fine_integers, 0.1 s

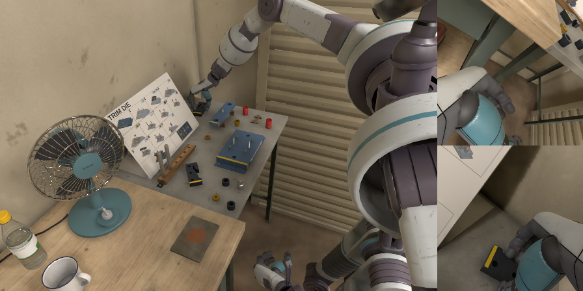R 746 -652 891, 0 0 -100, 100 4 0, 44, tips 22 27 153, 30 91 154, 5 92 154. L 221 25 778, -20 -90 -39, -87 -2 49, 40, tips 21 -27 153, 30 -88 155, 6 -88 154. Base. Camera 211 596 1695, 26 -74 -62, -95 -31 -4
74569,-65202,89101,-21771,-22648,-8,4406,2180,2678,15309,3001,9058,15450,545,9189,15403,22059,2497,77765,16411,-11647,5118,4038,2130,-2730,15308,2970,-8803,15491,592,-8814,15443,0,0,0

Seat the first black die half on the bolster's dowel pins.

74592,-65182,88342,-21772,-22661,-22,4519,2179,2518,15343,3003,8960,15427,594,9110,15417,22064,2499,77781,16408,-11649,5126,4038,2066,-2711,15311,2972,-8805,15493,591,-8817,15447,-19,-10,1
